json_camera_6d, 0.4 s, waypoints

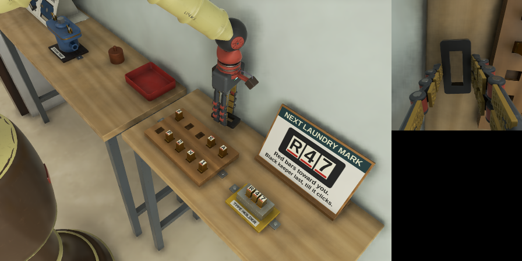R 94 -55 1056, 2 67 74, -64 58 -51, 43. Camera 801, 0 -67 -74
{"arm": {"position": [0.094, -0.055, 1.056], "rotation": [0.770, 0.461, -0.440, -0.637, 0.578, -0.509], "gripper": 0.043}}

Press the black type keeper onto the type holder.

{"arm": {"position": [0.085, -0.045, 0.977], "rotation": [0.745, 0.489, -0.454, -0.667, 0.556, -0.496], "gripper": 0.028}}
